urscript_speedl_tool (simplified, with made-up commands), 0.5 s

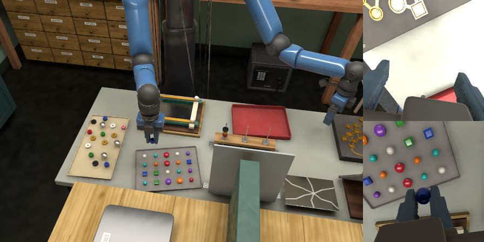R -106 939 779, 0 100 -2, -99 0 12, 21. L 628 941 911, 0 100 0, -71 0 -71, 94. Base. Camera 1078, 0 73 68, 100 0 0

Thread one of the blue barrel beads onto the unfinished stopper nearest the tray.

right: speedl(in_tool([-0.094, -0.220, -0.039, 0.07, 0.11, 0.00]), a=5)
right: rq_move(221)
left: speedl(in_tool([0.000, 0.000, 0.000, 0.00, 0.00, 0.00]), a=5)
left: rq_move(0)
set_base([0.000, 0.000, 0.000])
